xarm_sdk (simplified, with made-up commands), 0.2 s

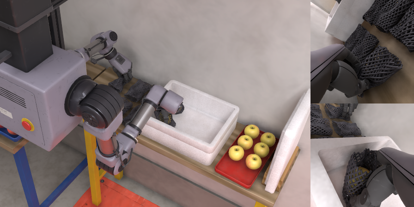R 506 -185 58, 0 0 -100, 86 51 0, 55, tips 15 10 124, 24 82 126, 5 78 125, -12 43 56, -28 40 51. L 649 130 27, 26 -1 -97, 5 100 0, 4, tips 16 -36 123, 21 -55 124, 5 -55 124, -11 -41 61, -27 -38 55. Base. Camera -650 -794 1376, 63 36 -69, 53 -85 3
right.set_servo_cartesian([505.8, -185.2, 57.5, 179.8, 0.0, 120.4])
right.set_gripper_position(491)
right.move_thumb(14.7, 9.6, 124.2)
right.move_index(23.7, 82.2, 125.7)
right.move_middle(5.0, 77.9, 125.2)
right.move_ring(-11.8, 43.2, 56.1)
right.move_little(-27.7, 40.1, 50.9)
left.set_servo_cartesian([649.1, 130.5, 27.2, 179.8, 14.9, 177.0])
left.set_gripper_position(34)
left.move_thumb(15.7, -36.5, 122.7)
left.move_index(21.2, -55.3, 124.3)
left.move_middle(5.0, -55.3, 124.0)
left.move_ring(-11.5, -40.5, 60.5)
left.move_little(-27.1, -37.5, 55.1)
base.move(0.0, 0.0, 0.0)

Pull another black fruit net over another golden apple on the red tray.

right.set_servo_cartesian([505.7, -185.2, 60.2, 179.9, 0.0, 120.4])
right.set_gripper_position(561)
right.move_thumb(14.7, 4.6, 124.2)
right.move_index(24.2, 88.7, 125.7)
right.move_middle(5.0, 89.0, 125.3)
right.move_ring(-11.8, 41.6, 62.2)
right.move_little(-27.2, 38.1, 56.0)
left.set_servo_cartesian([649.1, 130.5, 29.2, 179.8, 14.9, 177.0])
left.set_gripper_position(0)
left.move_thumb(16.3, -41.0, 121.2)
left.move_index(21.0, -53.2, 123.3)
left.move_middle(5.0, -52.9, 122.8)
left.move_ring(-11.5, -41.5, 58.0)
left.move_little(-27.1, -37.5, 53.8)
